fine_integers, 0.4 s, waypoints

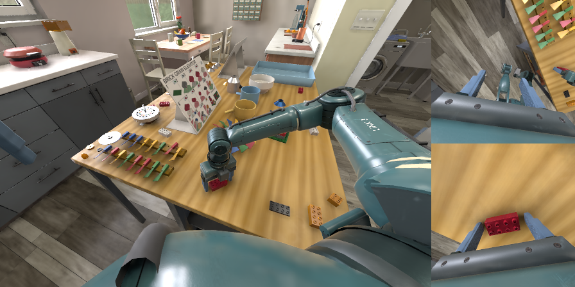R 380 -138 814, -1 0 -100, 12 -99 0, 88. L 356 247 1121, 1 2 -100, 10 -100 -2, 73. Base. Head -20 44. Camera 107 -28 1298, 68 -25 -69, -34 -94 0
38024,-13824,81372,-31347,-1816,164,8821,35603,24743,112109,-31194,-1492,-144,7348,0,0,0,-3502,7632

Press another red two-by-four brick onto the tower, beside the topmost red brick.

38025,-13819,81402,-31356,-1930,144,4309,35604,24745,112103,-31194,-1493,-143,7348,-7,11,1,-3481,7632
